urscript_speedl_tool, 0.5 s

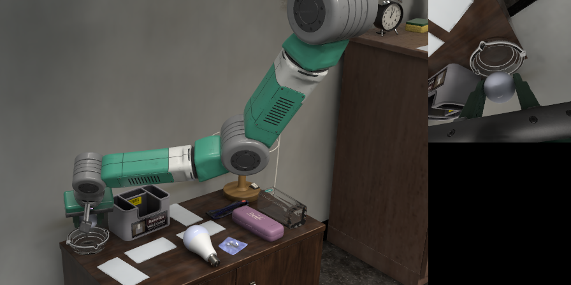R -301 766 1356, -17 83 53, -95 0 -30, 45. Base. Camera 1269, 1 38 93, 100 -1 0

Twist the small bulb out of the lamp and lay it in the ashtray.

speedl(in_tool([0.026, -0.001, 0.045, 0.00, 0.00, 0.00]), a=5)
rq_move(174)
set_base([0.000, 0.000, 0.000])
